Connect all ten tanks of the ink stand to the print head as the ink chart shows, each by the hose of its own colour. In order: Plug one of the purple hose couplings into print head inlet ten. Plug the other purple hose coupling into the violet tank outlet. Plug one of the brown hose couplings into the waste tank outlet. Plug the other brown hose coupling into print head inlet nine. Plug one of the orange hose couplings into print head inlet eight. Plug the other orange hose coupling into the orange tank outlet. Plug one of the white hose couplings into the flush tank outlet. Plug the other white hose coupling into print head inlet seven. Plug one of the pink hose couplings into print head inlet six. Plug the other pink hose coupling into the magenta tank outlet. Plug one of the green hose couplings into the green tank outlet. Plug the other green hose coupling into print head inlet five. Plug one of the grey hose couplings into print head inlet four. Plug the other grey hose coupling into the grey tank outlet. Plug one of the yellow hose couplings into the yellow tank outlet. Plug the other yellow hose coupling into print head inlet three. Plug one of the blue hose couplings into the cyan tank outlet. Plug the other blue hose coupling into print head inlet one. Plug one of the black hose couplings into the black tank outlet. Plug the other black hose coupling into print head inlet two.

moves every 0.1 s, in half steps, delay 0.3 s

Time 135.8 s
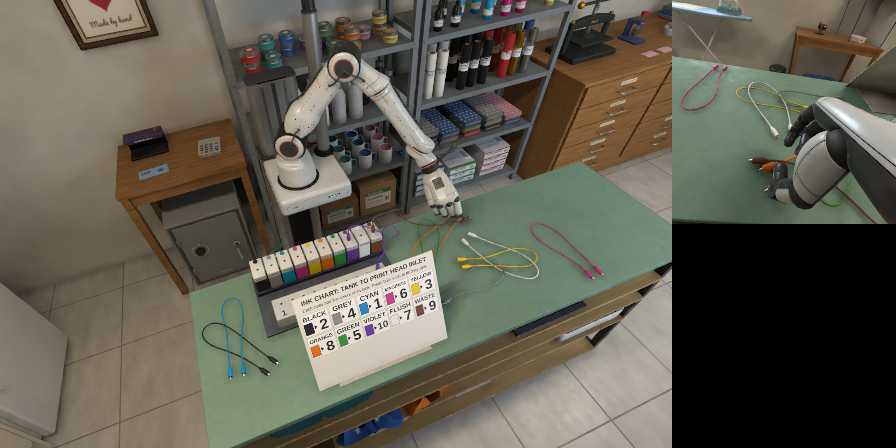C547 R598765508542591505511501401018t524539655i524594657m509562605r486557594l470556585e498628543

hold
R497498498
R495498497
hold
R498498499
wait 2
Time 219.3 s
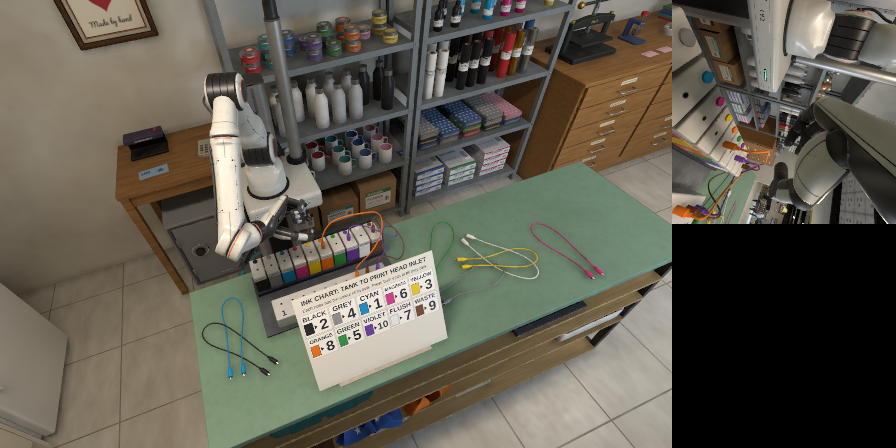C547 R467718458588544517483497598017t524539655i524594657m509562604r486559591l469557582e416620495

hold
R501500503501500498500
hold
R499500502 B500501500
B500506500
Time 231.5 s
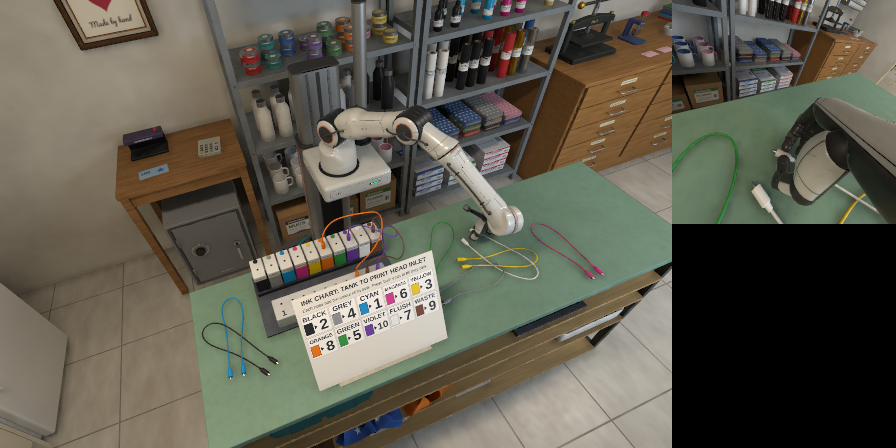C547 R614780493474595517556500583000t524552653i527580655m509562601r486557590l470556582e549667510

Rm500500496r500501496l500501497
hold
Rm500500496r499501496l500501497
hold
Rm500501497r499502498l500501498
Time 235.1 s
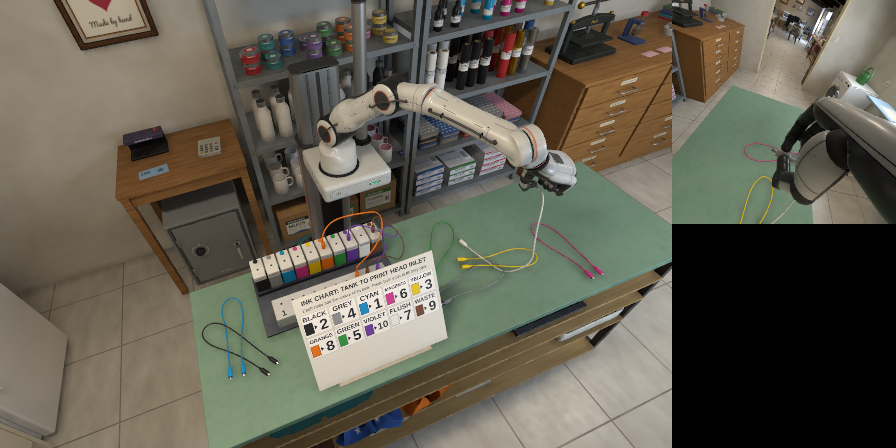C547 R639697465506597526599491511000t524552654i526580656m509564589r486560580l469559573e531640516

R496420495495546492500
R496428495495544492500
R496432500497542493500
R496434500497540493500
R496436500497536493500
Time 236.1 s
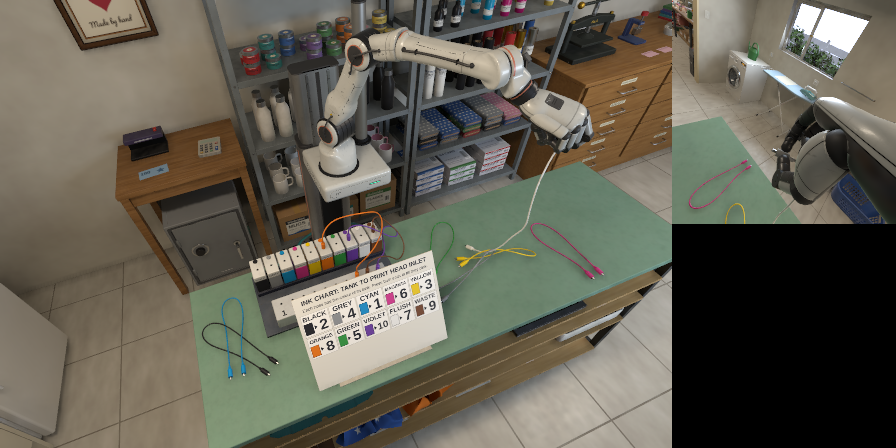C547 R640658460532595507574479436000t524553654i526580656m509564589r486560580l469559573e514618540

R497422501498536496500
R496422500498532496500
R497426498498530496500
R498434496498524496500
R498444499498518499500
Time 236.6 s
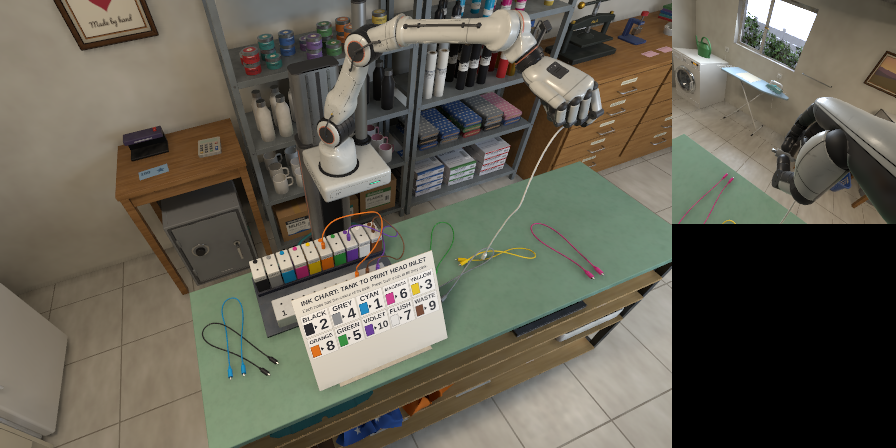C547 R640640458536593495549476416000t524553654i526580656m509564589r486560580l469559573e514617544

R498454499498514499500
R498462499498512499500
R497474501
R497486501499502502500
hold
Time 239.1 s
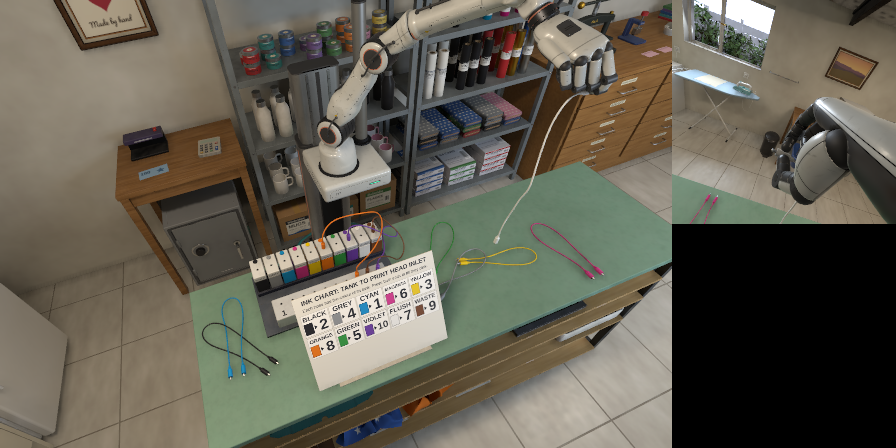C547 R640621457536592485527474407000t524553654i526580656m509564589r486560580l469559573e525622542

hold
hold
hold
hold
hold
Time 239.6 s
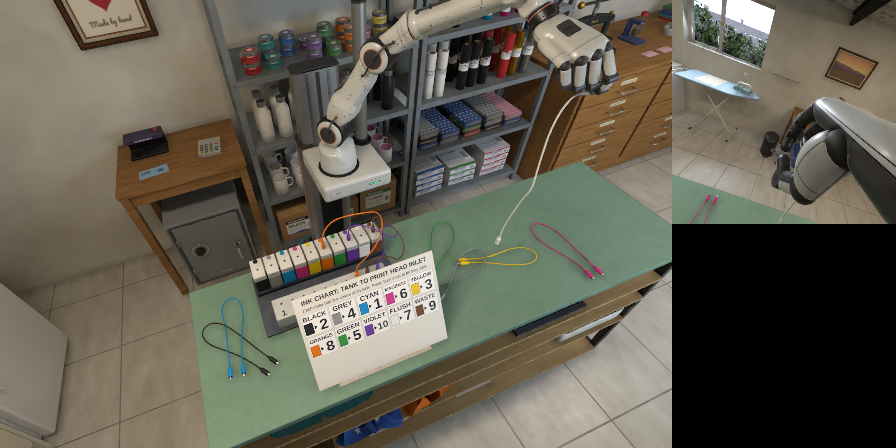C547 R640621457536592485527474407000t525553654i527580656m509564589r486561579l469559572e525622542

hold
hold
hold
hold
hold
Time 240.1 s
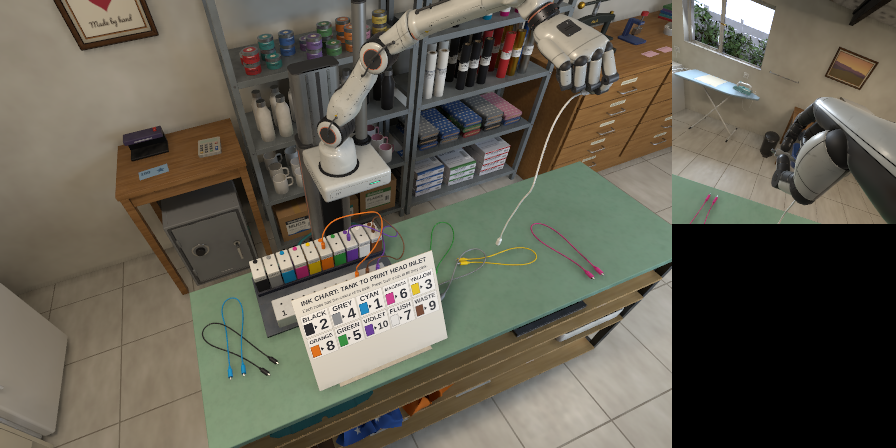C547 R640621457536592485527474407000t525553654i527580656m509564589r486561579l469559572e525622542

hold
hold
hold
hold
hold
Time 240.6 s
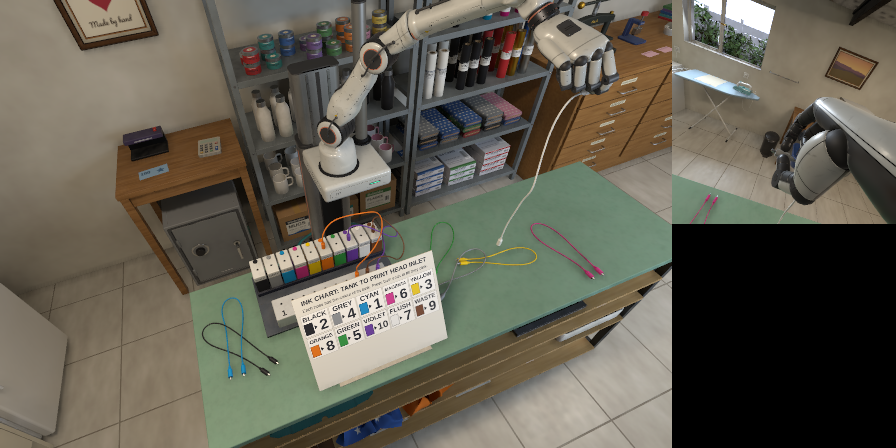C547 R640621457536592485527474407000t525553654i527580656m509564589r486561579l469559572e525622542

hold
hold
hold
hold
hold
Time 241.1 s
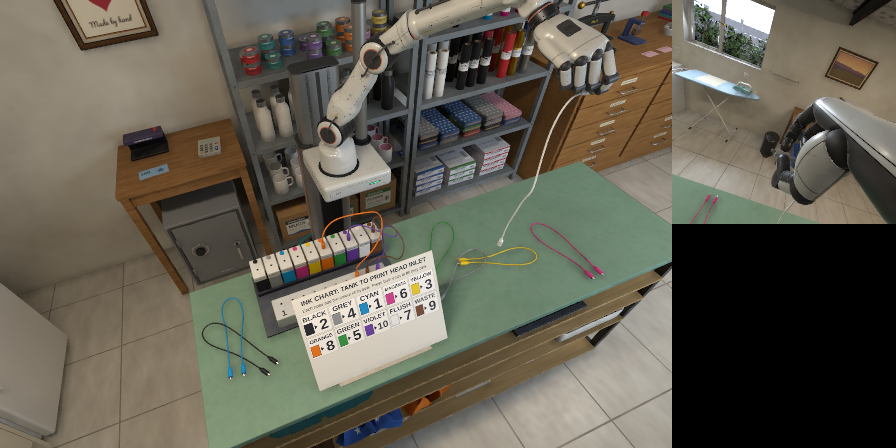C547 R640621457536592485527474407000t525553654i527580656m509564589r486561579l469559572e525622542

hold
hold
B500497500
B500487500
B500474500
B499461499
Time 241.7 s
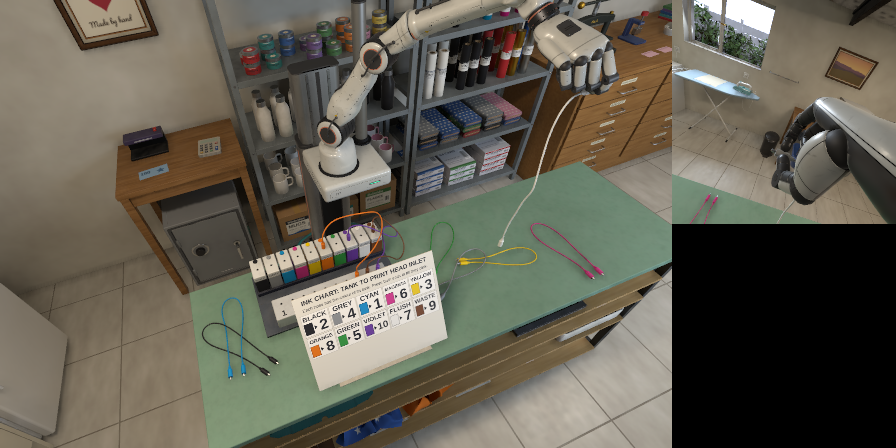C547 R640621457536592485527474407000t525553654i527580656m509564589r486561579l469559572e525622542

B499451499
B499443499
B499438499
B499438499
B500441499
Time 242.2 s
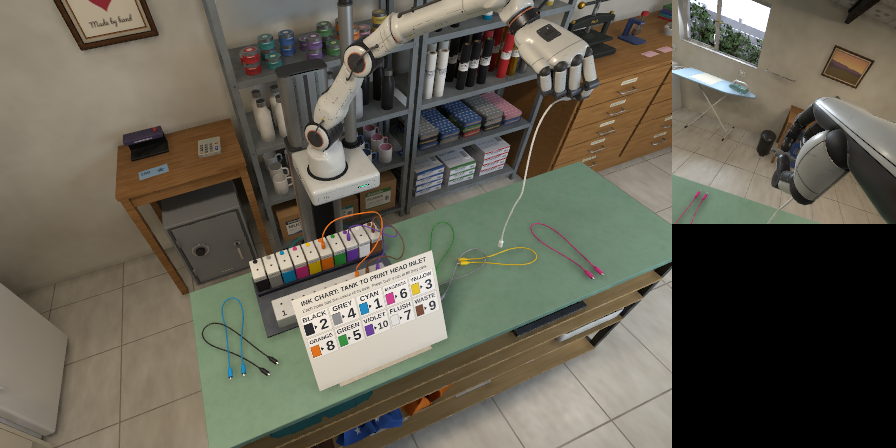C547 R625621451536592484527474407000t525553654i527580656m509564589r486561579l469559572e510622536

B500446499
B499454499
Rt505522487i503480488 B499466499
B500479499
hold
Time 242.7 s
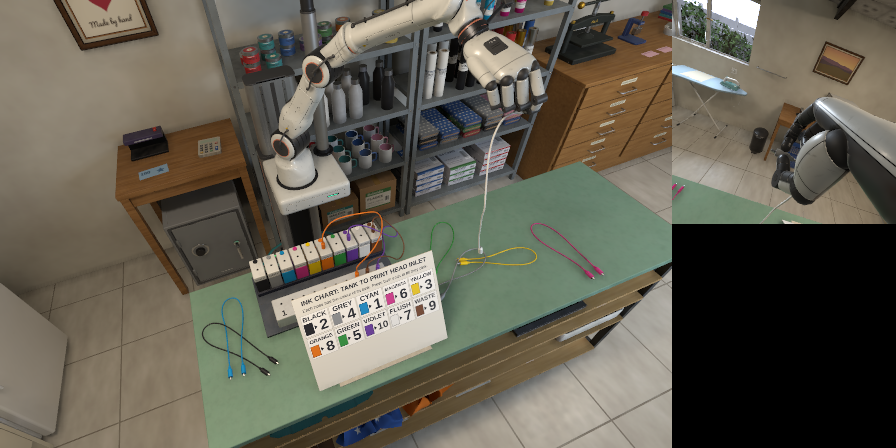C547 R594621439536592484526474407000t525553654i527580656m509564589r486561579l469559572e480622525

hold
hold
hold
hold
hold
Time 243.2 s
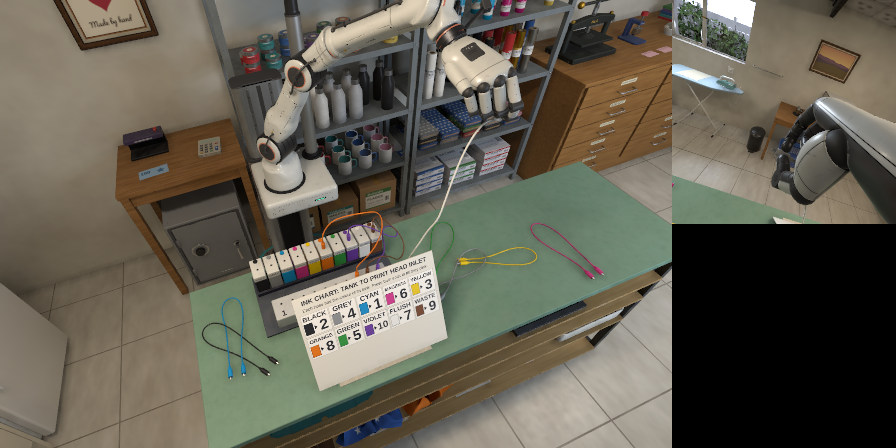C547 R585621435537592485526474407000t525552654i526580656m509564589r486561579l469559572e470622521

hold
hold
hold
hold
hold
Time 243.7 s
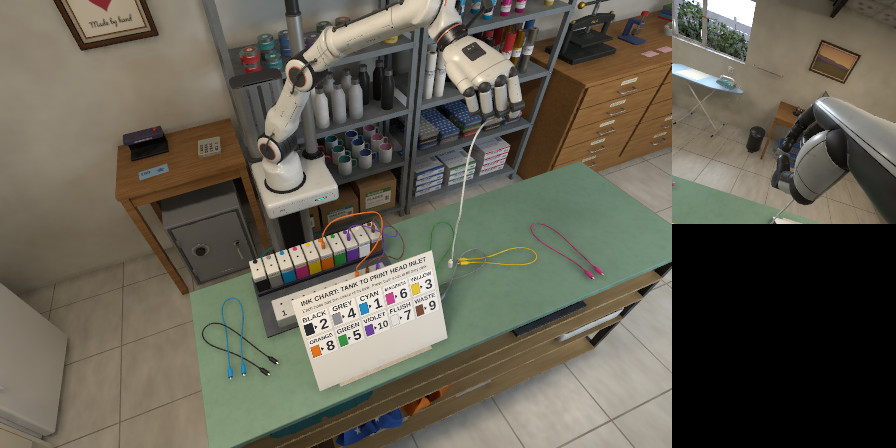C547 R585621435536592484526474407000t525552654i526580656m509564589r486561579l469559572e470622521

hold
hold
hold
hold
hold
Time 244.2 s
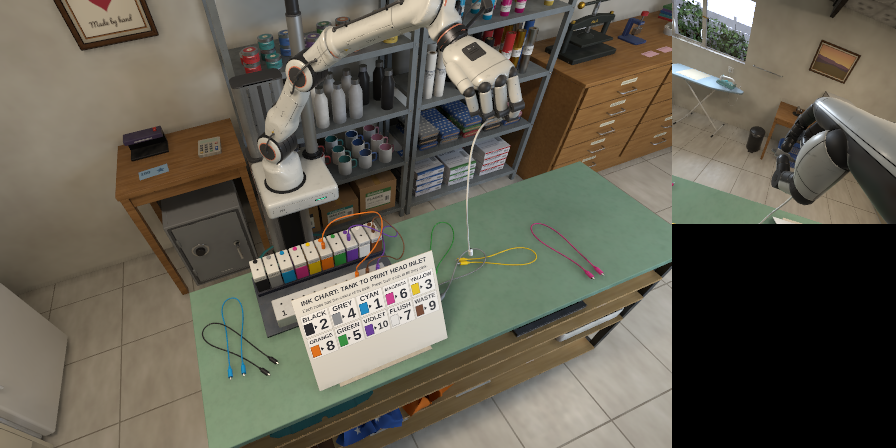C547 R585621435536592484526474407000t525552654i526580656m509564589r486561579l469559572e470622521

R494500510508502495500
R490504520516506489500
R486506527525512482500
R485508533534516479500
R485512536542520477500
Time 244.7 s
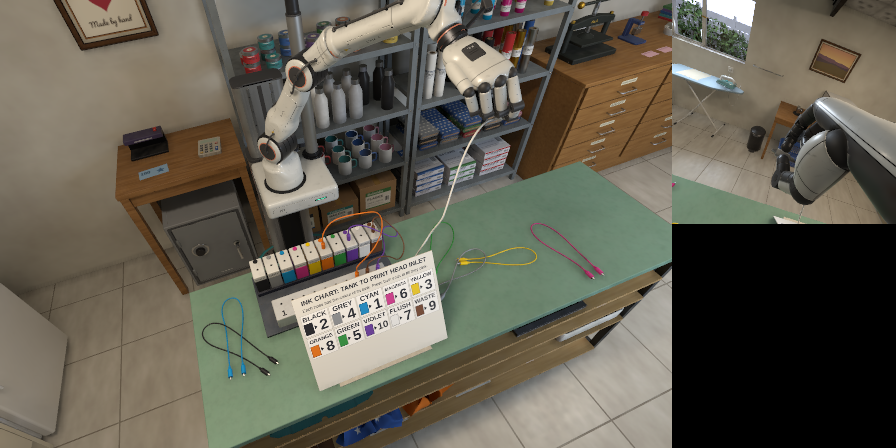C547 R585621436537592486525476406000t525552654i526580656m509564589r486561579l469559572e470622521

R485514536546524474500
R486514534549526473500
R487512532548526475500
R489512530548526478500
R490514532550526479500
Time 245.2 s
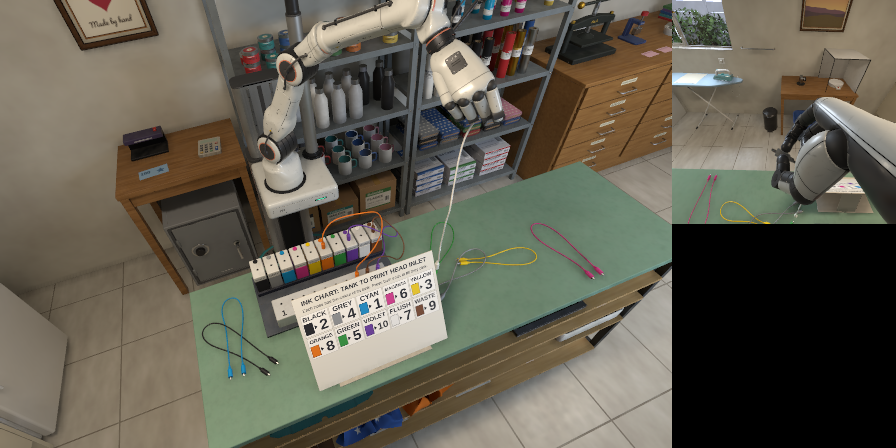C547 R583624445555583507506504400000t525552654i526580656m509564589r486561579l469559572e463618524

R492514528549526481500
R495514527550526483500
R497514528550526486500
R497514528550526486500
R500514528552528487500
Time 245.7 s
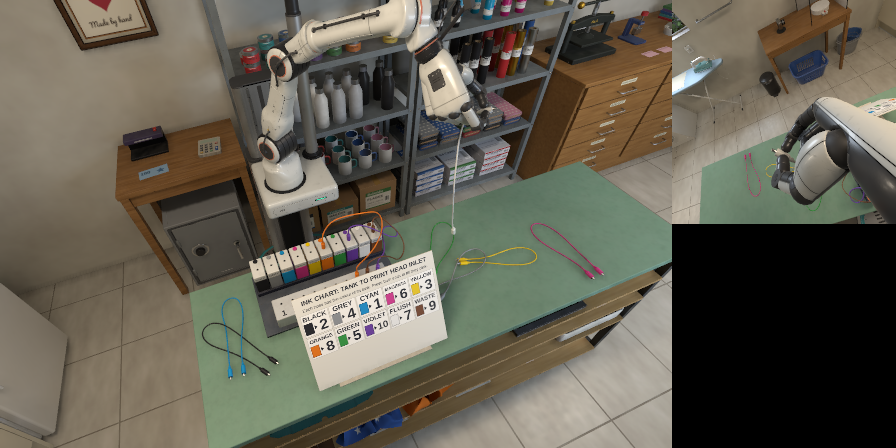C547 R583627454576561523487549414000t525552654i526580656m509564589r486561579l469559572e457615526

R501514529551526489500
R504514528550526491500
R507514527554526493500
R508512526553524494500
R509512527553524497500
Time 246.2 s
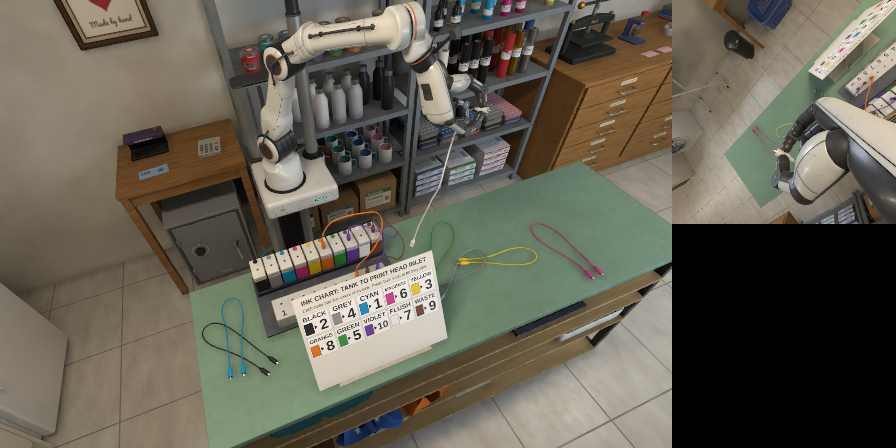C547 R584630462590537524478585452000t525552654i526580656m509564589r486561579l469559572e455615526

R512512526553524497500
R515512525555524498500
R515512525554522500500
R518510525556522501500
R520508524555520503500
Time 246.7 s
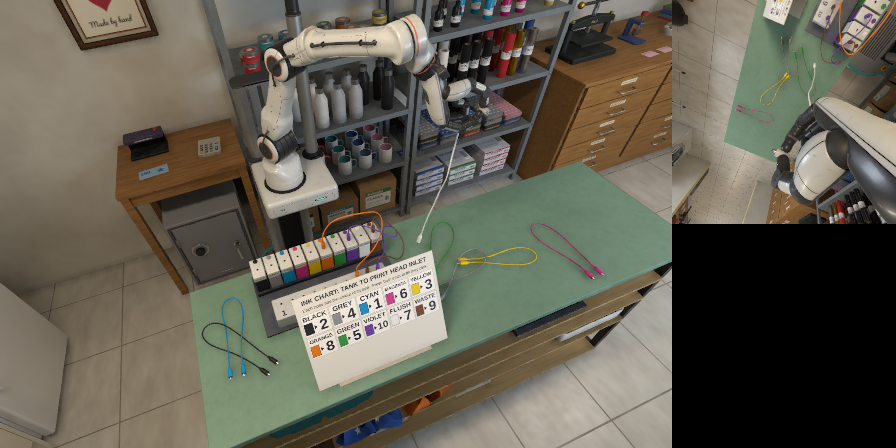C547 R588633468596523515476597505000t525552654i526580656m509564589r486561579l469559572e456615525

R523508521555518503500
R525508520556518504500
R526510518557516506500
R531510519558514509500
R534510518556512508500
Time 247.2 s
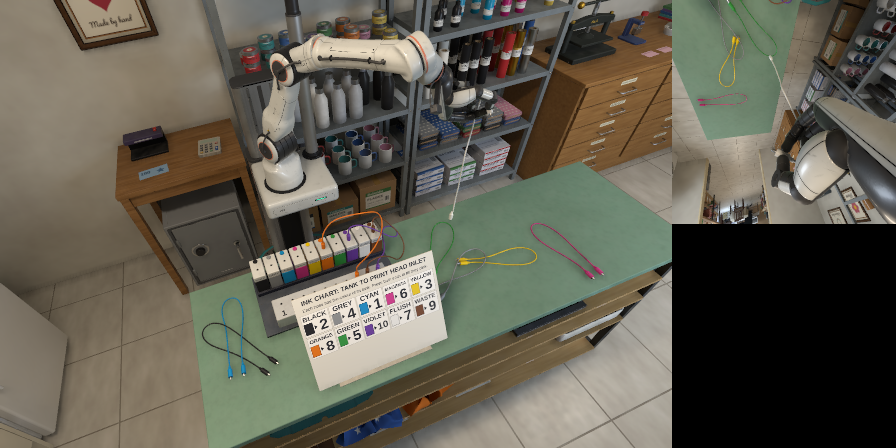C547 R594636474598521504481580557000t525552654i526580656m509564589r486561579l469559572e460618521

R535510516551510508500
R533508515545508506500
R528506512533504504500
R520504510522502502500
R508502507510500499500
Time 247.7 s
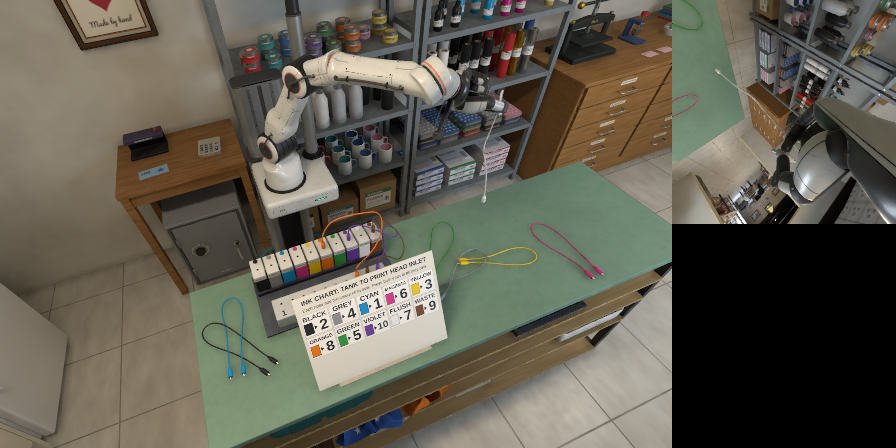C547 R603639479596529503486537592000t525552654i526580656m509564589r486561579l469559572e469624513

R500498504
hold
hold
hold
hold
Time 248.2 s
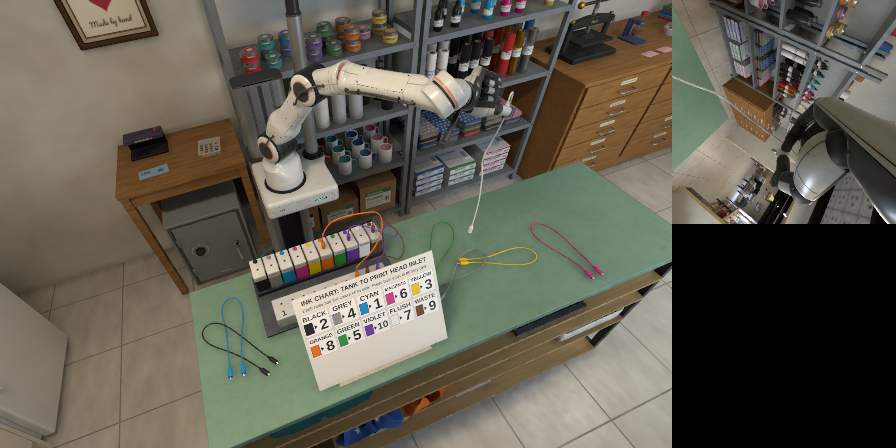C547 R608641481595532506487520597000t525552654i526580656m509564589r486561579l469559572e474628510

hold
hold
hold
hold
hold
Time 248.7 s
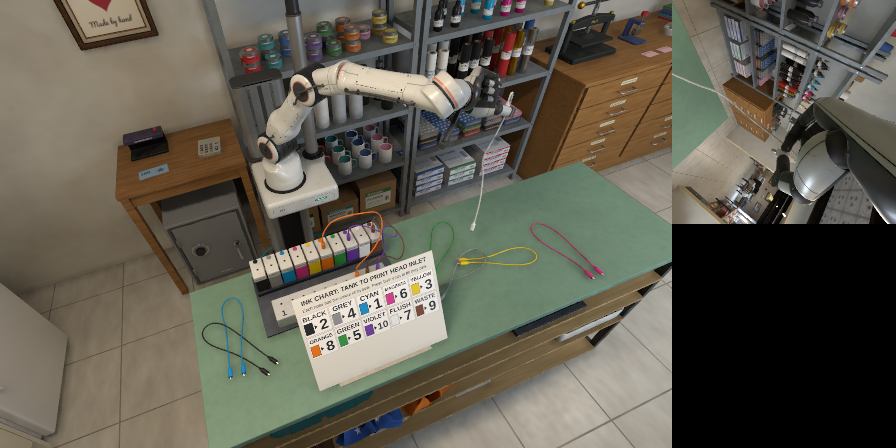C547 R608641481595531506487520597000t525552654i526580656m509564589r486561579l469559572e474628510

hold
hold
hold
hold
hold
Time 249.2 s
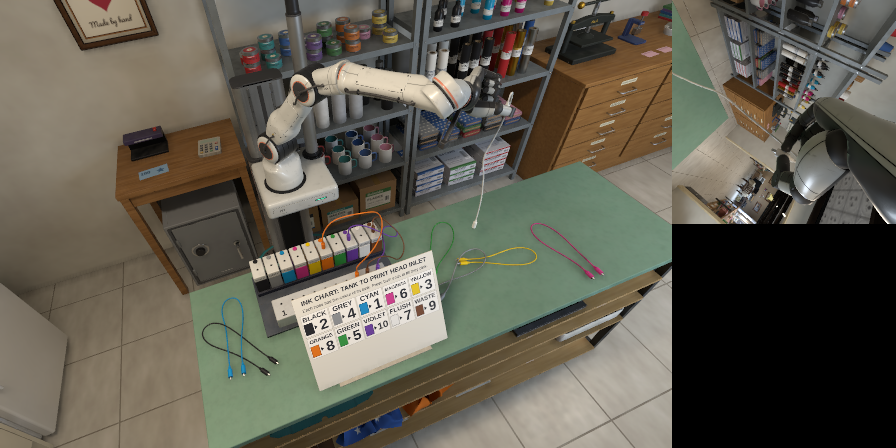C547 R608641481595531506487520597000t525552654i526580656m509564589r486561579l469559572e474628510

hold
hold
hold
hold
hold
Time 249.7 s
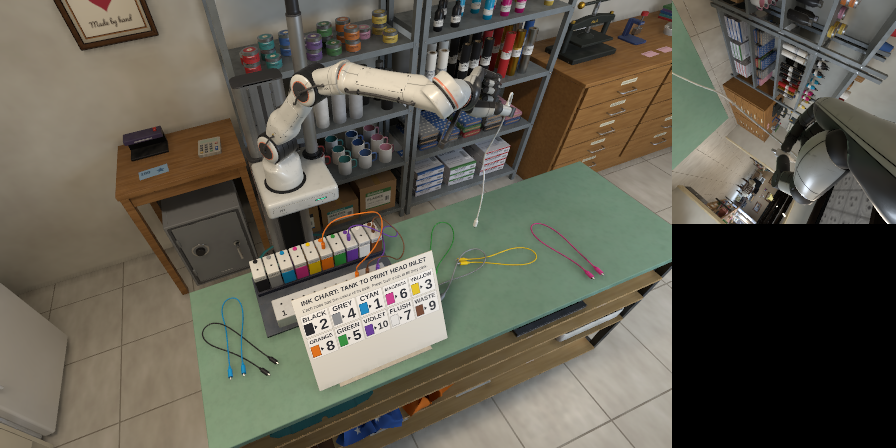C547 R608641481595531506487520597000t525552654i526580656m509564589r486561579l469559572e474628510

hold
hold
hold
hold
hold
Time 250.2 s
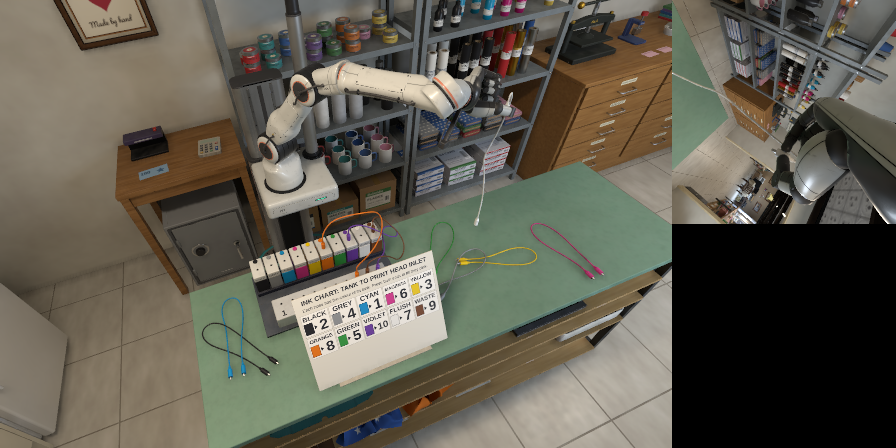C547 R608641481595531506487520597000t525552654i526580656m509564589r486561579l469559572e474628510

hold
hold
hold
hold
hold
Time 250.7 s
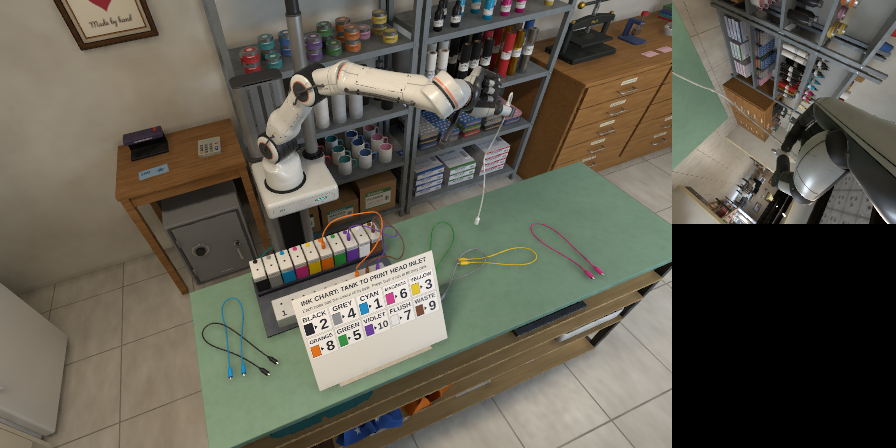C547 R608641481595531506487520597000t525552654i526580656m509564589r486561579l469559572e474628510

hold
hold
hold
hold
hold
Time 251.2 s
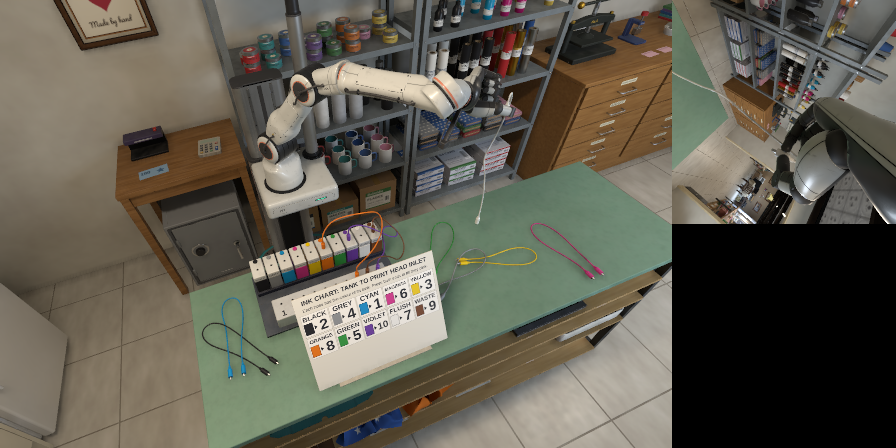C547 R608641481595531506487520597000t525552654i526580656m509564589r486561579l469559572e474628510

hold
R496500502
R492512502502500501500
R487528502
R478542498502500501500
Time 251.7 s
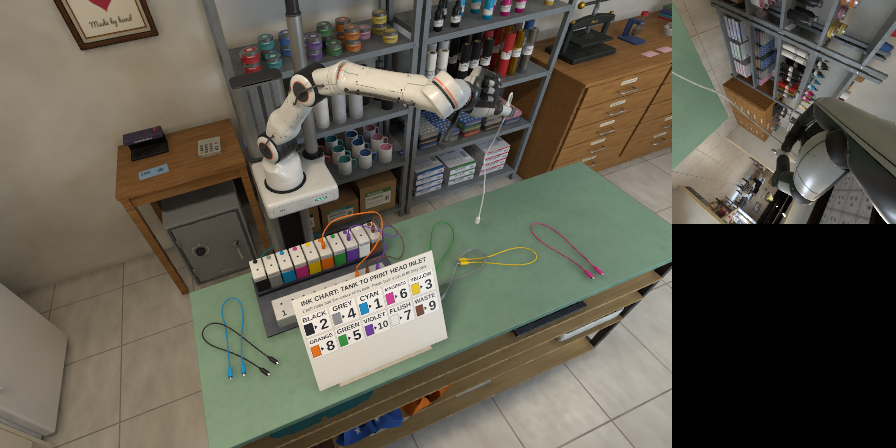C547 R608641481595531506487520597000t525552654i526580656m509564589r486561579l469559572e474628510

R466550498501498503500
R447556496501498505500
R429554494502498508500
R410554494502498508500
R399556493503498511500
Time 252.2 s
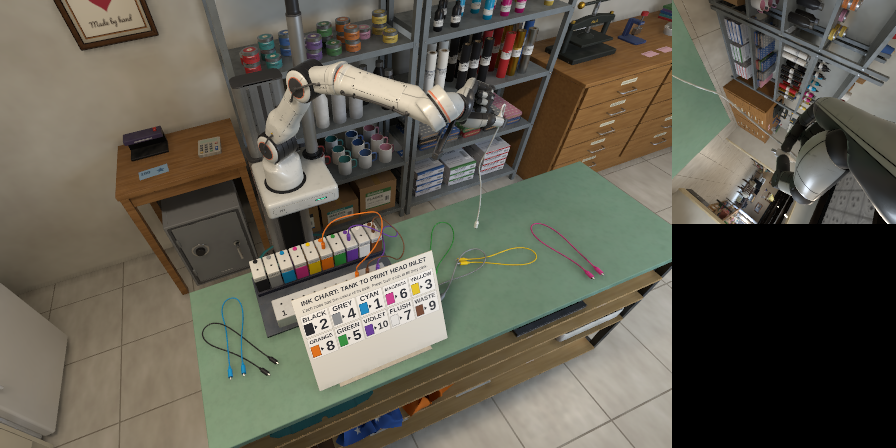C547 R604650481594532507487519597000t525552654i526580656m509564589r486561579l469559572e470625512

R399558493504496512500
R399564493503496514500
R404568493505496515500
R405570494505496515500
R405572491504496516500
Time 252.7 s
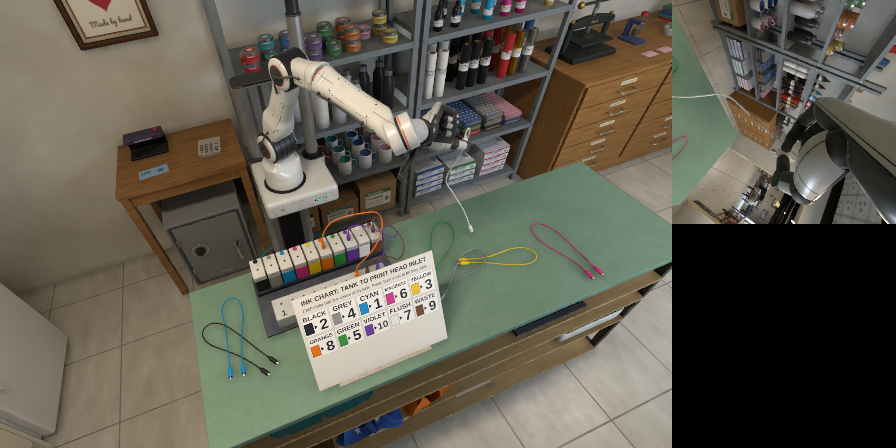C547 R581666479592538508485516598000t525552654i526580656m509564589r486561579l469559572e458618517

R405572491504496516500
R403572490505496515500
R403570490505496515500
R400568491505496515500
R402566492503496514500
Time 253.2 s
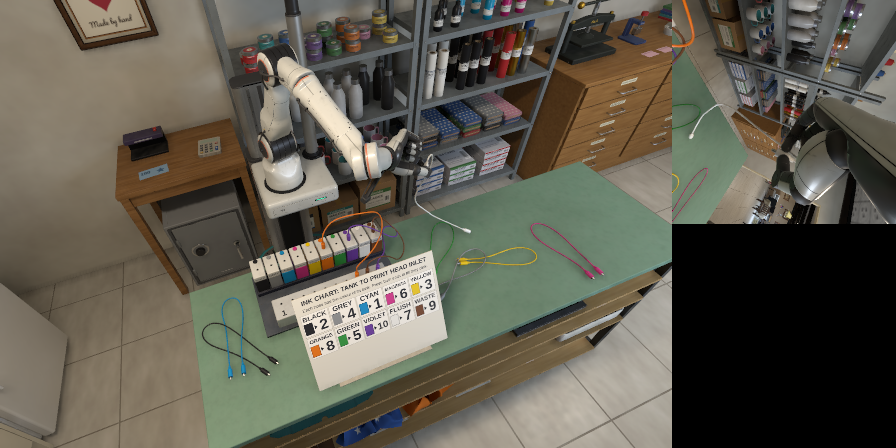C547 R555686477588547512481510598000t525552654i526580656m509564589r486561579l469559572e450616518

R400564491503496514500
R399562490503496514500
R407560491503498514500
R420560493503498511500
R439562496502498508500
